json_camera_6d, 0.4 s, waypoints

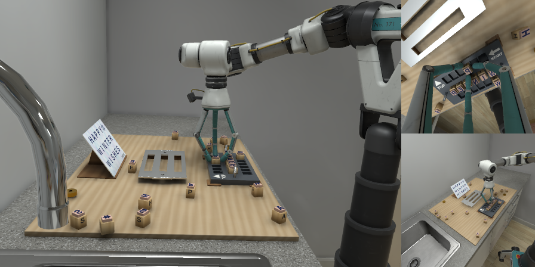R 44 69 1012, 0 97 24, 86 -12 49, 29, tips 0 -21 199, 17 10 199, -19 11 199. Base. Camera 360, 5 -97 -25
{"arm": {"position": [0.044, 0.069, 1.012], "rotation": [-0.507, -0.206, 0.837, 0.862, -0.124, 0.491], "gripper": 0.029, "thumb": [0.000, -0.021, 0.199], "index": [0.017, 0.010, 0.199], "middle": [-0.019, 0.011, 0.199]}, "base": [0.000, 0.000, 0.000]}

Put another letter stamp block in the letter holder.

{"arm": {"position": [0.044, 0.059, 1.010], "rotation": [-0.507, -0.206, 0.837, 0.862, -0.124, 0.491], "gripper": 0.033, "thumb": [0.000, -0.024, 0.199], "index": [0.020, 0.012, 0.199], "middle": [-0.022, 0.012, 0.199]}, "base": [0.000, 0.001, 0.000]}
